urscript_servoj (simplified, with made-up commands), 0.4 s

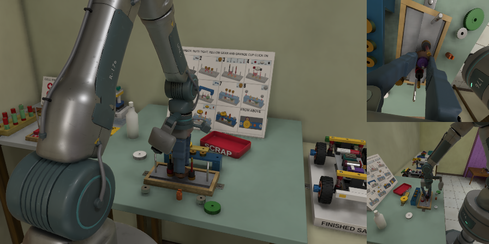R joints 27 29 119 -1 38 -95, 424 -209 59, -9 3 -100, -93 36 9, 25. Torso joints 317. Base. Camera -412 -162 579, 91 -6 -40, -7 -100 0
servoj([0.4796, 0.5018, 2.0707, -0.0235, 0.6584, -1.6633])
rq_move(185)
set_torso([0.317])
set_base([0.000, 0.000, 0.0000])

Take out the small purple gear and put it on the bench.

servoj([0.4797, 0.5035, 2.0685, -0.0222, 0.6596, -1.6643])
rq_move(193)
